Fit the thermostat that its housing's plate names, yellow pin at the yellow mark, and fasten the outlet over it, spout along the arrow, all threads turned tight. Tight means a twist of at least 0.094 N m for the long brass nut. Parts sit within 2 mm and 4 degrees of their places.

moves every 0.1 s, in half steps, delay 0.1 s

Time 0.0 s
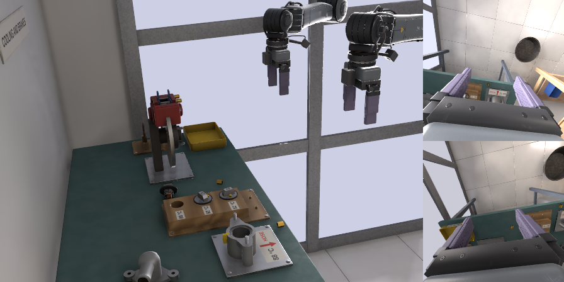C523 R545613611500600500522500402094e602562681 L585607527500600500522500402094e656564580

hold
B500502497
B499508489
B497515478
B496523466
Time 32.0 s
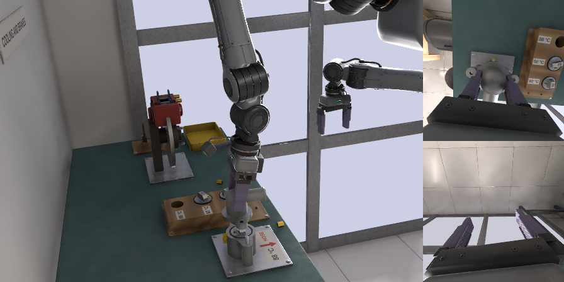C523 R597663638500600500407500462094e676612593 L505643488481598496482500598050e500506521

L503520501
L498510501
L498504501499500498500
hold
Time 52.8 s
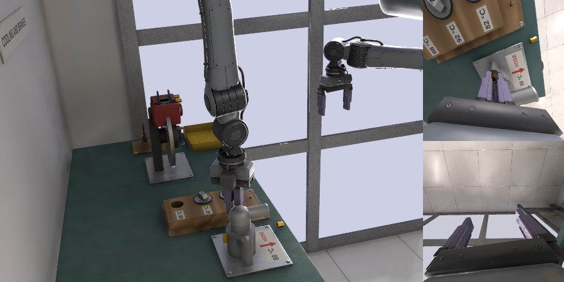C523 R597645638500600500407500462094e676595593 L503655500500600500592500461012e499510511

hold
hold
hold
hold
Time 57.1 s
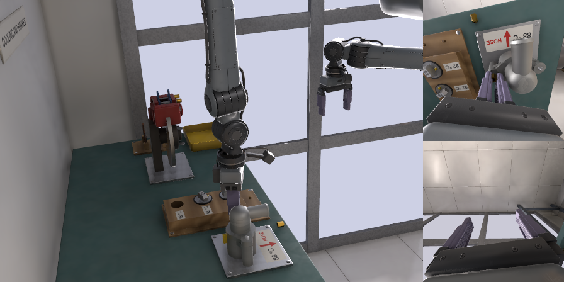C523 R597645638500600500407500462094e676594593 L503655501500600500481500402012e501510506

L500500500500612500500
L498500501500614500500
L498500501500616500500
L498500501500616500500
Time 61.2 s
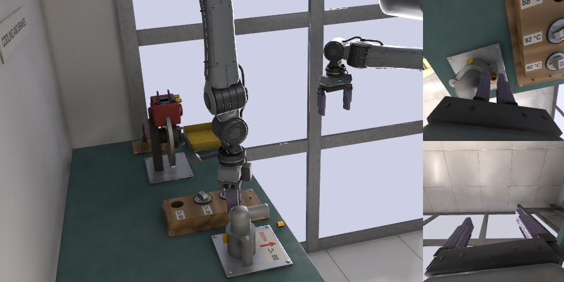C523 R597645638500600500407500462094e676595593 L503654501500600500512500599018e500509509

L500500500500384500500
L500500500500386500500
L500500500500386500500
L498500501500386500500
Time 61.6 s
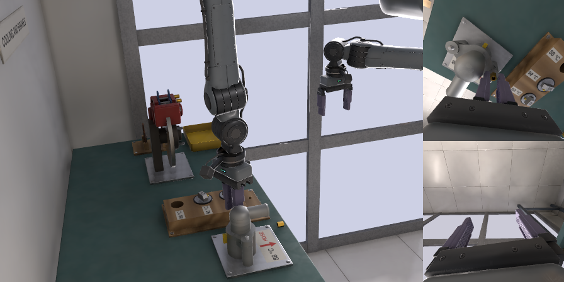C523 R597645638500600500407500462094e676595593 L503654501500600501431500572018e500509508

L500500500500386500500
L500500500500384500500
L500500500499386498500
L500500500499386498500
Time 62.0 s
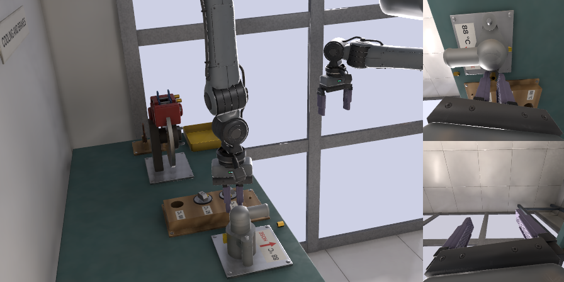C523 R597645638500600500407500462094e676595593 L503654501500600500400500492018e501509507

L500500500500384500500
L500500500500386500500
L500500500500386500500
L500502500500390500500
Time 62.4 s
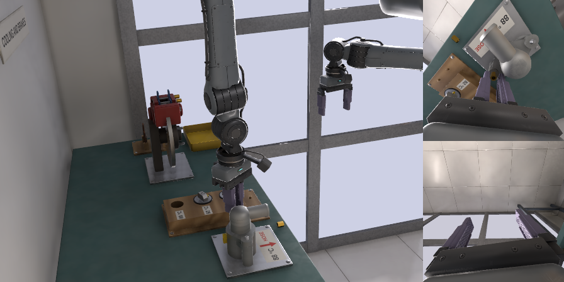C523 R597645638500600500407500462094e676595593 L503654501500600500442500418018e501509507

L500506500500412500500
L500510500500440500489
L500508500500468500500
hold
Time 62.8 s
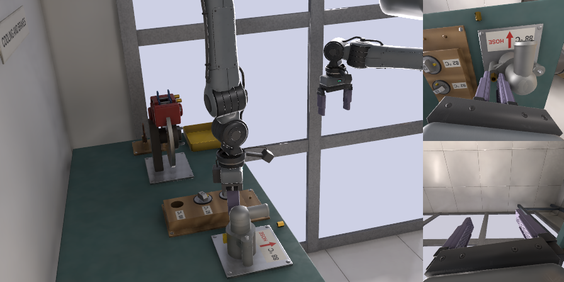C523 R597645638500600500407500462094e676595593 L503655501500600500497500400018e501510506

hold
hold
hold
hold
hold
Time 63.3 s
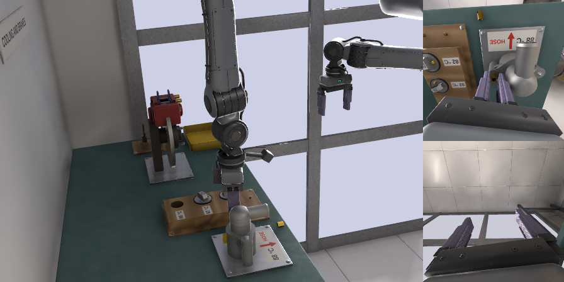C523 R597645638500600500407500462094e676595593 L503656501500600500499500400013e501510506

hold
hold
L500500500500522500500
L500500500500548500500
L500500500500578500500
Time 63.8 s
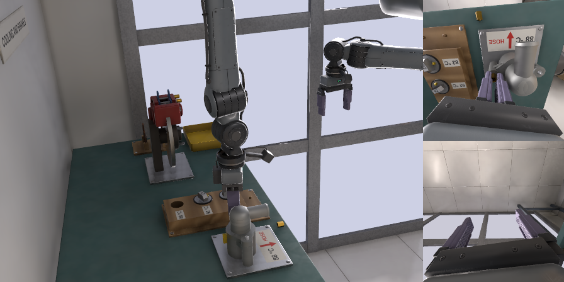C523 R597645638500600500407500462094e676595593 L503656501500600500492500400012e501510506

L500500500500602500500
L500500500500612500500
L500500500500614500500
L500500500500614500500
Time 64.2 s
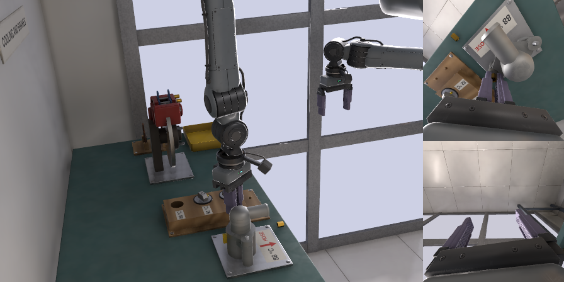C523 R597645638500600500407500462094e676595593 L503656501500600500429500430012e501510506

L499500498500614500500
L499500498500614500500
L499500498500616500500
L499500498500614500500
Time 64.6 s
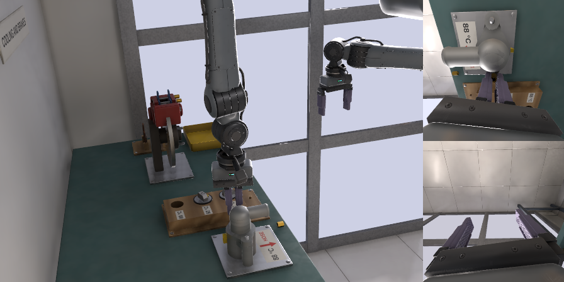C523 R597645638500600500407500462094e676595593 L503656501500600500401500510012e501510507

L497500499500614500500
L497500499500614500500
L497500499500616500500
L497500499500614500500
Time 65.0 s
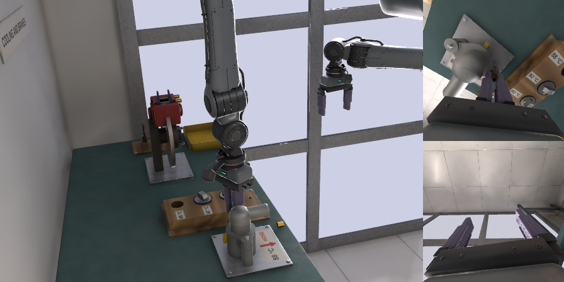C523 R597645638500600500407500462094e676595593 L503656501501600500445500583012e501510507

L497500499500614500500
L497500499501616502500
L498500501501616502500
L498500501500614500500
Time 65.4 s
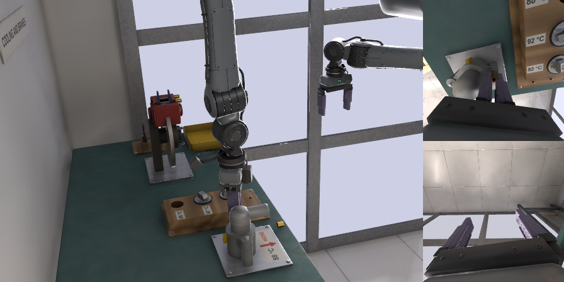C523 R597645638500600500407500462094e676595593 L503656501500600500529500596012e501510507

L498500501500614500500
L498500501500614500500
L498500501500614500500
L498500501500614500500
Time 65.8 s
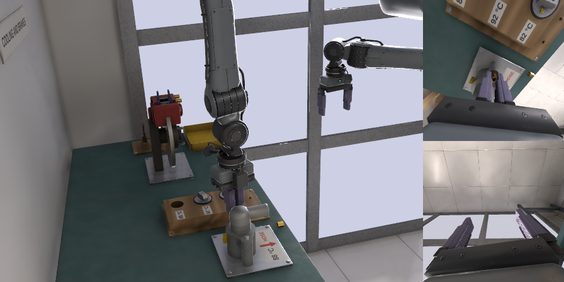C523 R597645638500600500407500462094e676595593 L503656500500600500592500539012e500511508

L498500501500610500500e495500509
L499500503500588500500
L499500503500562500510
L499500503500532500506
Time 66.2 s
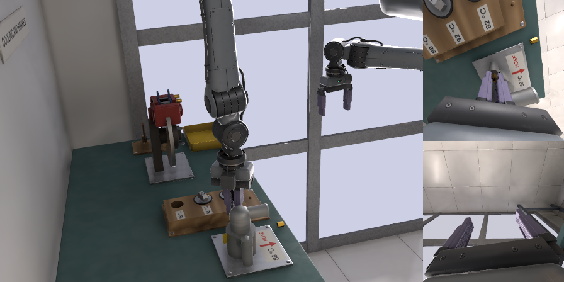C523 R597645638500600500407500462094e676595593 L503656500500600500592500462012e500511509

hold
hold
hold
hold
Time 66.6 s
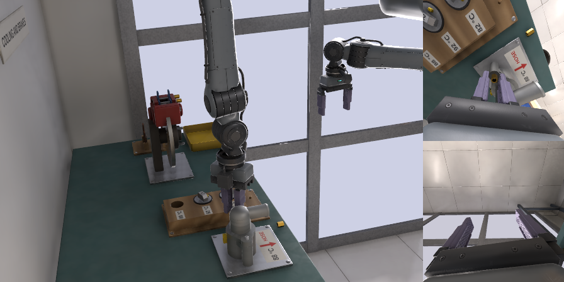C523 R597645638500600500407500462094e676595594 L503656501500600500586500449019e500511509

hold
hold
L502494499500478500500
L500488500500452500500
L497492499500422500500
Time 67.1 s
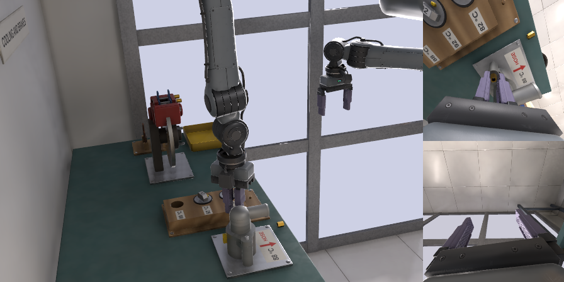C523 R597645638500600500407500462094e676595593 L503655501500600500592500460018e500510510

L499498498500398500500
L502500499500388500500
L502500499500386500500
L500500500500386500500
